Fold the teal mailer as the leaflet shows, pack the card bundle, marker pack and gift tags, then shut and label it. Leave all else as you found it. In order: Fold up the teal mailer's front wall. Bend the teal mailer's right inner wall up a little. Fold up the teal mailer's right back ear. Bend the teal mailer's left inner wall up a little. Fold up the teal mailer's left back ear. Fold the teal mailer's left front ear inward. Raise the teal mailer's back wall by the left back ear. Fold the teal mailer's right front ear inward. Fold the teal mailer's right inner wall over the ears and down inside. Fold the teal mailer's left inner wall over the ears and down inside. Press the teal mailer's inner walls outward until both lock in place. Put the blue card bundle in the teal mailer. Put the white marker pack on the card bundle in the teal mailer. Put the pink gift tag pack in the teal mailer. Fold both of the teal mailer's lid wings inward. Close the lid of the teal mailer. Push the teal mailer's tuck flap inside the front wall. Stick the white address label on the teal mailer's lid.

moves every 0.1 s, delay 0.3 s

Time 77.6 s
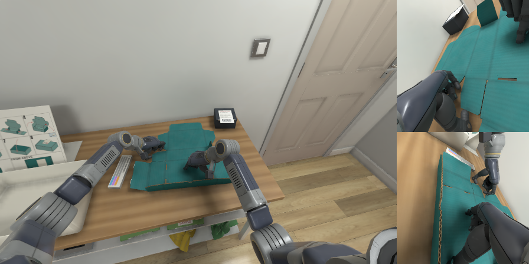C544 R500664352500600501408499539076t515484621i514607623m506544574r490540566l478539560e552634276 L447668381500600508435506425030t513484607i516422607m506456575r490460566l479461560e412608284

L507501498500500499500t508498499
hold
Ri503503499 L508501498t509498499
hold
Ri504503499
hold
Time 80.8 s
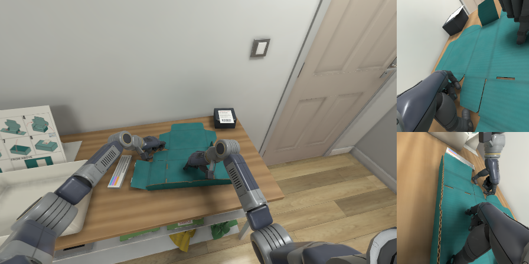C544 R500664352500600501408500539076t515485622i515607623m506544574r490540566l478539560e552634276 L448668381500600508435507425029t516484607i516422607m506456575r490460566l479461560e412608284

L501490497507507487500
Rt498508502i501504498 L502485497509508486500
Rt498507502i501504498 L504482497510508487500
L508480498510509488500t501501499
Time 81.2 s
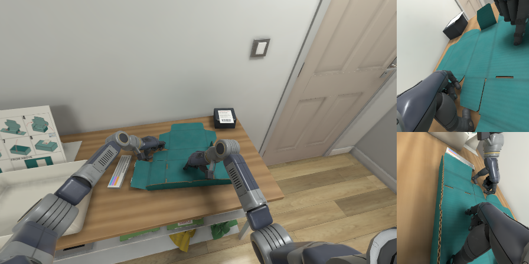C544 R500664352500600500408500539076t515485621i516608623m506544574r490540566l478539560e552634276 L448666380513598514430519431029t517483607i516422607m506456575r490460566l479461560e412611282

Rt498508502 L511480498509509489500
L510486499506506493500t500501499
L506495500502502497500
L503500500
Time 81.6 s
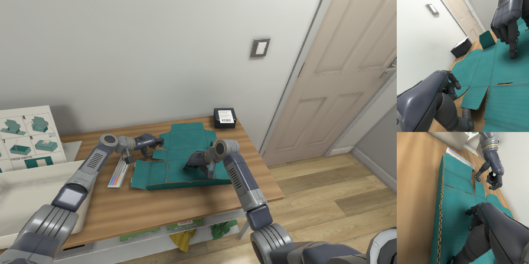C544 R499664352500600501408500539076t514484621i515607623m506544574r490540566l478539560e552634276 L451658380531592524427539443029t517484607i516422607m506456575r490460566l479461560e413614280

Ri502504498
Rt499507501
Lt500500499
hold
hold
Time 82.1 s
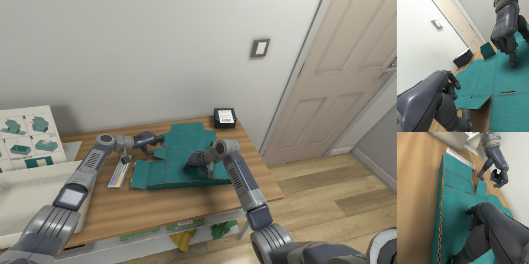C543 R500664352500600500408500539076t515485621i515608623m506544574r490540566l478539560e552634276 L452655380535590526427544447029t517483607i516422607m506456575r490460566l479461560e414614280

Ri503503498 Lt500501499
hold
Lt499501499
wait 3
Lt500501500
hold
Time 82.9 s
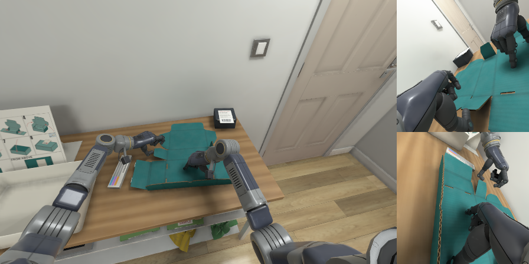C544 R500664352500600500408500539076t515485621i515608623m506544574r490540566l478539560e552634276 L452655380536590525427544447029t516483607i516422607m506456575r490460566l479461560e414614280

Lt501500500
Ri501503498
Ri501503498
Ri501503498
Ri501502498
Ri502502499
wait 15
Ri501502499
hold
hold
L501499500500501499500
L507493499502505497500
L513487499503509496500
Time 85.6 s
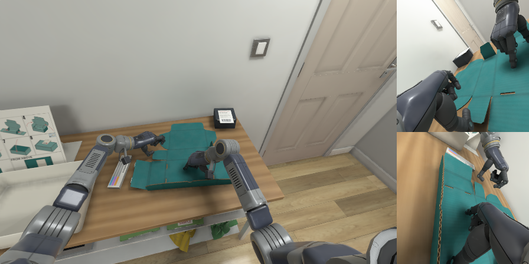C544 R499664352500600500408500539076t515485621i515608623m506544574r490540566l478539560e552634276 L452656380536590526427544447029t517483607i516422607m506456575r490460566l479461560e414614280

L517487500503510496500
L520490500502509496500e506491513
L524496499500507500500
Ri502502499 L527501498497504505500
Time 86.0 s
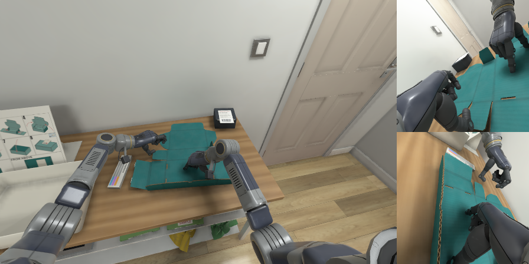C544 R499664352500600500408500539076t515485621i515608623m506544574r490540566l478539560e552634276 L458651380543587524424549457029t517483607i516422607m506456575r490460566l479461560e416612283

L529505500495501509500
L528509502495499511500
Rt498507501 L526513503494496512500
L523518503494494512500
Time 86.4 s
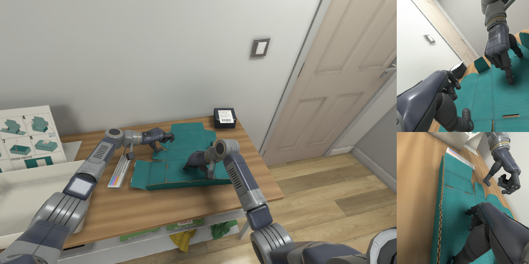C544 R499664352500600500408500539076t515485621i515607623m506544574r490540566l478539560e552634276 L469651379539590518419543460029t517483607i516422607m506456575r490460566l479461560e418609287

L519522503494493512500
L514523503494492511500
L507514502497495506500e506495506
Rt498508502i502503499
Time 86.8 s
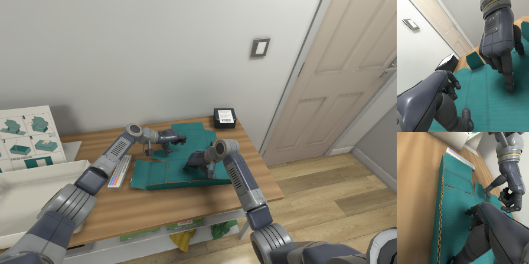C544 R499664352500600500408500539076t515485621i515608623m506544574r490540566l478539560e552634276 L478658380523597512416526452029t517483607i516422607m506456575r490460566l479461560e423607292

L499500500500499500500
hold
L500500499
Ri502502499
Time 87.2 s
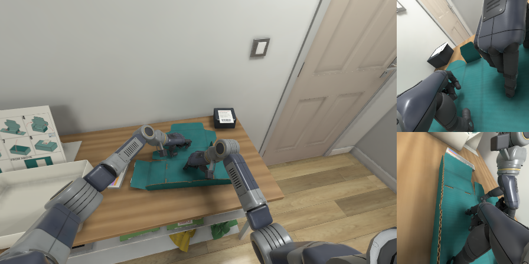C544 R499664352500600500408500539076t515485621i515608623m506544574r490540566l478539560e552634276 L480663381515598509418517446029t517483607i516422607m506456575r490460566l479461560e424606293

hold
Ri502501499 L499496500
L494479499499500502500
L488461497498499504500
L483455490497498504500
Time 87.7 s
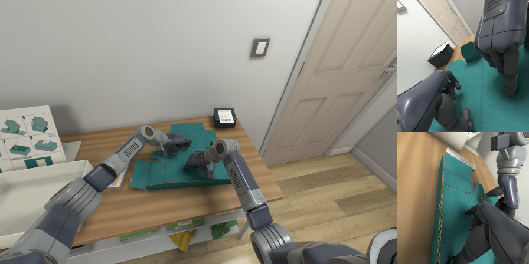C544 R499664352500600500408500539076t515485621i515608623m506544574r490540566l478539560e552634276 L480662381515598509418517446029t517483607i516422607m506456575r490460566l479461560e424606293

L481460480496499504500e470484493
Rt498507501 L479469470496499504500e467488486
L480478465497499504500
L488489477498499503500
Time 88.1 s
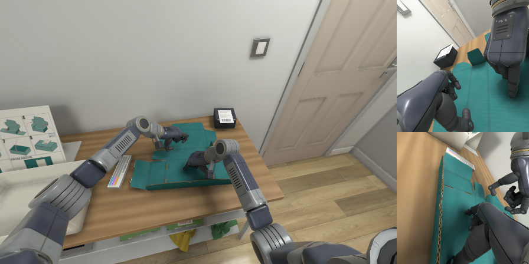C544 R499664352500600500408500539076t515485621i515607623m506544574r490540566l478539560e552634276 L473645376509599506418510444029t517483607i516422607m506456575r490460566l479461560e413599291

L496497492
hold
hold
hold
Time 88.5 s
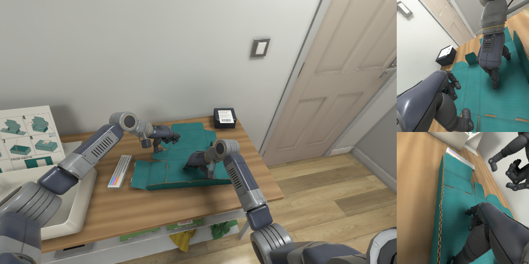C543 R499664352500600501408500539075t514485621i515607623m506544574r490540566l478539560e552634276 L468639367504600503419505442029t517483607i516422607m506456575r490460566l479461560e405598286

Ri501503498
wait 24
Ri502502499
hold
hold
hold
hold
hold
Rt499507501 L485512509501501499500
L470523518502502498500
L464527520502503497500
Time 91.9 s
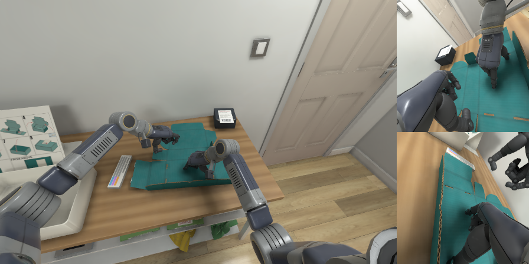C544 R499664352500600500408500539075t515485621i515608623m506544574r490540566l478539560e552634276 L468639367504600503418505442029t517483607i516422607m506456575r490460566l479461560e405598286

L465528519502503497500
Rt499507502 L470530517502502498500
L478532513502502498500
Ri502503498 L488530507
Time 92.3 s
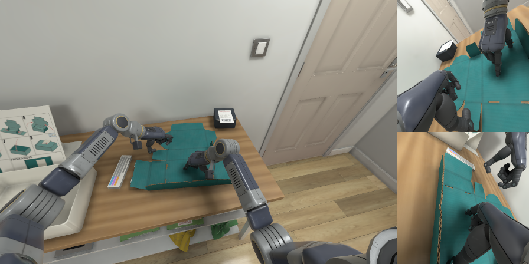C544 R499664352500600500408500539075t515486621i515607623m506544574r490540566l478539560e552634276 L455649374508600505417509445029t517483607i516422607m506456575r490460566l479461560e408602286

Rt499508502 L497525502501501499500
L501519501501501499500
Ri501504498 L503514500
L506508500
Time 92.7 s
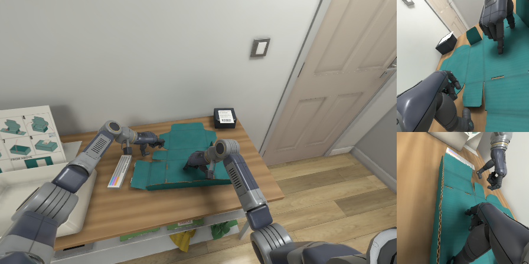C544 R499664352500600501408500539075t515485621i515607623m506544574r490540566l478539560e552634276 L447662378511599506416513448029t517483607i516422607m506456575r490460566l479461560e414604289

Ri501504498 L510502500
Rt499507501 L512500501t499500500e502498502
L512498501501501499500
Rt499506501 L510489500503501495500
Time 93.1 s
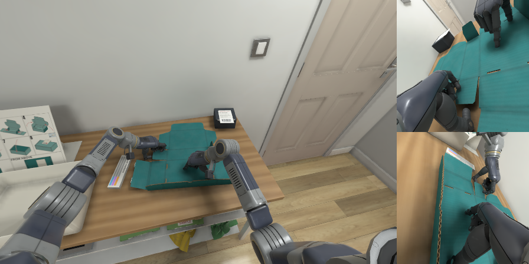C544 R499664352500600500408500539075t515486622i515607623m506544574r490540566l478539560e552634276 L449667379512599507416514448029t517483607i516422607m506456575r490460566l479461560e417605290

L508480499506501491500
L508476499507502489500
L511477499506503490500
L515480500504502491500
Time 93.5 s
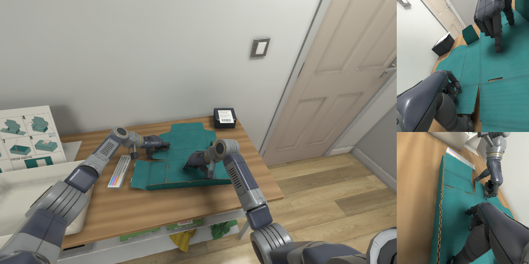C544 R499664352500600500408500539075t515486621i515608623m506544574r490540566l478539560e552634276 L454664379517598510416520450029t516483607i516422607m506456575r490460566l479461560e415606288

L519484501503500493500
L524489501502500496500t501500500
L526494501501499499500e504500503
L526500502499498502500
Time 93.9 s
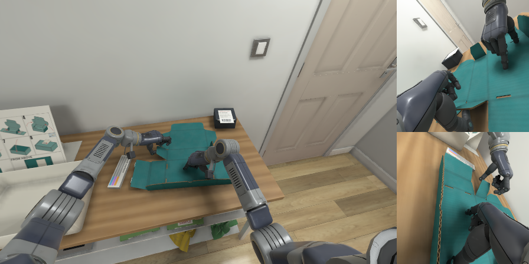C544 R499664352500600500408500539075t515486621i515608623m506544574r490540566l478539560e552634276 L460654380531593518419536454029t516484607i516422607m506456575r490460566l479461560e415609286

L525506503497498505500
L524512503496497507500
L521517503495495508500
L517521502494495509500
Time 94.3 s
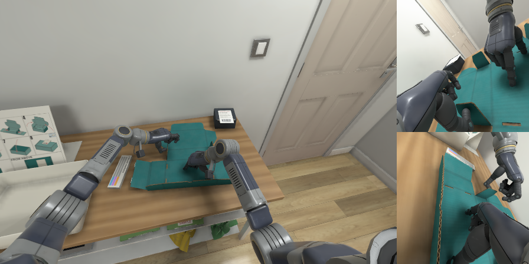C544 R499664352500600500408500539075t515486621i515608623m506544574r490540566l478539560e552634276 L473654381530594517419534453030t516484607i516422607m506456575r490460566l479461560e418608288

L512521502495495509500
L506513502497497506500
Lt500499499
Lt499499499
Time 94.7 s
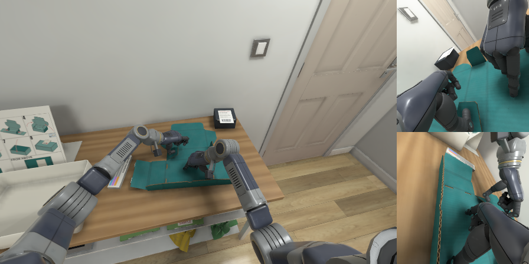C544 R499664352500600500408500539075t515486621i515608623m506544574r490540566l478539560e552634276 L480662382516598511419519444030t516484607i516422607m506456575r490460566l479461560e424606293

L500500499
hold
Ri502503498 Lt500501500
hold
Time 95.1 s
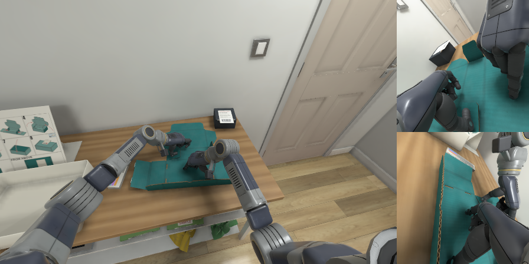C544 R499664352500600500408500539075t515486621i515608623m506544574r490540566l478539560e552634276 L480663382514598510419517444028t516482606i516422607m506456575r490460566l479461560e425606293

L499496500
L494479499499499502500t500501500
L488460497498500503500t500501500e479481504
L483455489497500504500
L481460478496500504500
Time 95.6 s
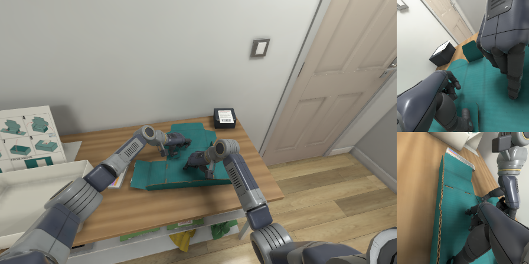C544 R499664352500600500408500539075t515486621i515608623m506544574r490540566l478539560e552634276 L479659382513599510419516443029t516483607i516422607m506456575r490460566l479461560e422605293

L480469468496500504500
L480479464497500504500
Ri501503498 L488489476498500503500
L496497492
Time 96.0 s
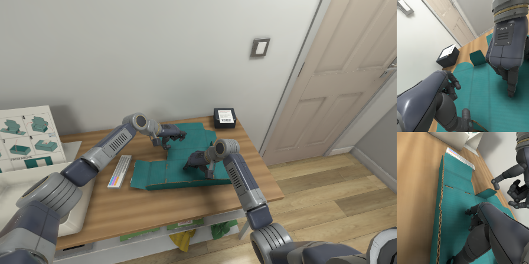C544 R499664352500600500408500539075t515486621i515608623m506544574r490540566l478539560e552634276 L471642373507600505419509442029t516484607i516422607m506456575r490460566l479461560e409598289

hold
hold
hold
hold
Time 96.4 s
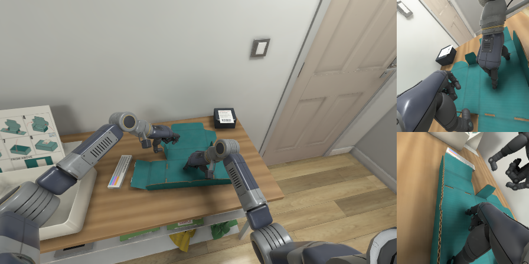C544 R499664352500600500408500539075t515486621i515608623m506544574r490540566l478539560e552634276 L468639367504600504419506442029t516484607i516422607m506456575r490460566l479461560e405598286

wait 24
Ri502504498
hold
hold
Li499500501
Lt501503505i499496507
Lt502510513i498486515
Lt498520516i499477515
Lt497523511i500479508
Ri501503498 Lt499518503
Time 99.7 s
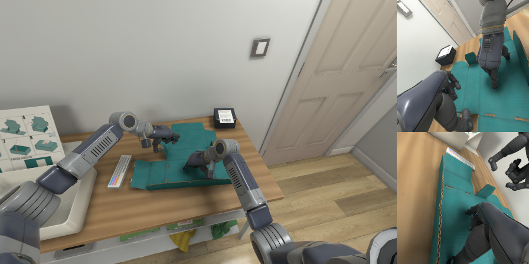C544 R499664352500600500408500539075t515486621i515608623m506544574r490540566l478539560e552634276 L468639367504600503419506442033t516485610i515420612m506456575r490460566l479461560e405598286

Lt501508500i501496499
Lt501504500
Rt500506501 Lt500502500
hold
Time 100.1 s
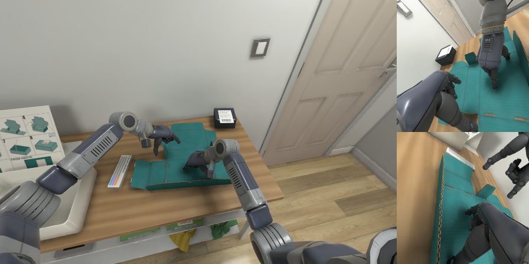C544 R499664352500600500408500539075t515486621i515608623m506544574r490540566l478539560e552634276 L468639367504600503419506442069t515510623i515395624m506456575r490460566l479461560e405598286

hold
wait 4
L498500486499502502500t500496501i500506502e493498495
L495499473498504503500t500488501i500517502e487499488
Rt499506501 L493498469497502501500t500487501i500517501e485503482
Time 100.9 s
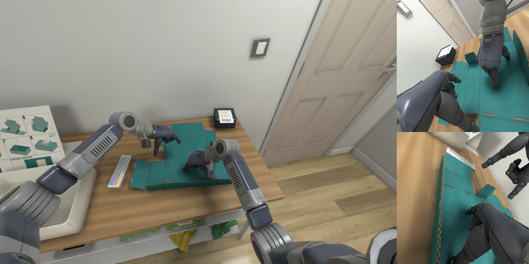C544 R499664352500600500408500539075t515486621i515608623m506544574r490540566l478539560e552634276 L468639367504600503419506442072t515512623i515394623m506456575r490460566l479461560e405598286

L492498468497499498500t500488501i500512500e485508478
L491498469498498496500i500511500e485511473
L490498470498497494500t500496498i500506500e487513470
L490498470498495493500t499492499i500505500e488515467
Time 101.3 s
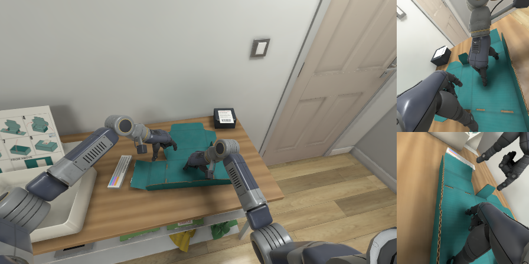C544 R499665352500600500408500539075t515486621i515608623m506544574r490540566l478539560e552634276 L465639356503600500417502444051t516500626i515411625m506456575r490460566l479461560e398600278

L490498469498494493500t500490500i500505500e491517464
L490497469499494492500t500498500i500504500e494518460
L489498470500493491500t501488499i501516498m500500498r500500499l500500498e498519455
L489503471501492490500t500497500i500501500m500501500r500500501l501500500e504523450
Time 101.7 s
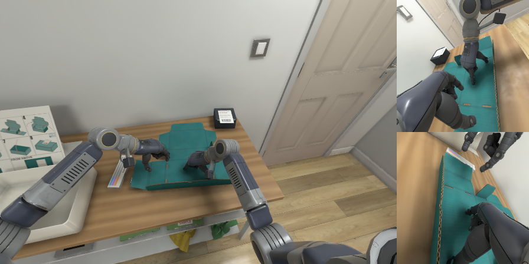C544 R499664352500600500408500539075t515486621i515608623m506544574r490540566l478539560e552633276 L461637340513599499422510438037t515490624i515420625m506456575r490460566l479461560e393606263

L489509474501491490500t500496500
L493518486502492491500m500500501r500500501l500500501
L496527499503493493500
L498532506503494495500
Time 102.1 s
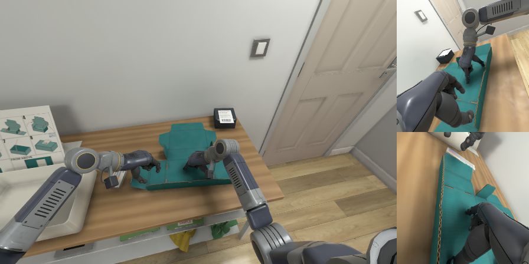C543 R499664352500600500408500539075t515486621i515608623m506544574r490540566l478539560e552634276 L457638329526596502431520431027t515484624i516427625m506457574r490460566l479461559e395616241

Ri502503498 L499529509503496496500
L500517516503502497500
L501504524503508498500
L504498529502511498500e488487541
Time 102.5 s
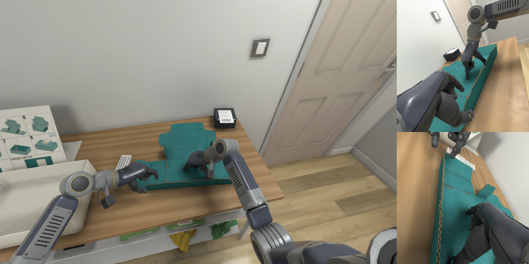C543 R499664352500600500408500539075t515486621i515608623m506544574r490540566l478539560e552633277 L456649329536593510441531425029t515484624i515423625m506457574r490460566l479461560e405625232

L509496530502512498500e490486544
L515496526502512498500t499499500e497489541
L521497521502512498500t499498500e503491537
L526498515503512499500e506491534
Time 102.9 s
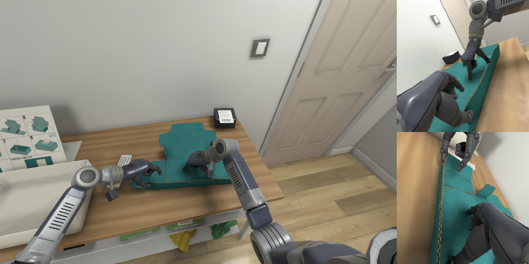C543 R499664352500600500408500539075t515486621i515608623m506544574r490540566l478539560e552634276 L458651341541591508432536436031t516485624i515423625m506456574r490460566l478461560e402621248

L530499509503513500500t500497500
L531499501503513500500t500497500
L530500495503513500500t500496500
L528501489503513500500
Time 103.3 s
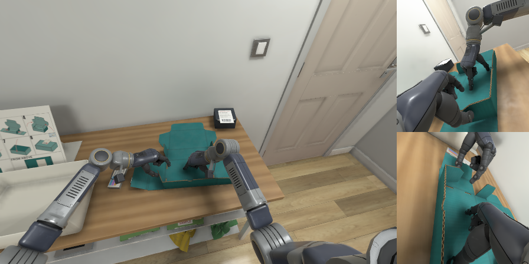C544 R499664352500600500408500539075t515486621i515608623m506544574r490540566l478539560e552634276 L469651348543590502422539452031t515485625i515423625m506456574r490460566l478461560e404617264

L526501484503513501500
L522502480502511501500e503501503
L517503479501507500500e501502498
Ri501503498 L509502487500503499500t501499499
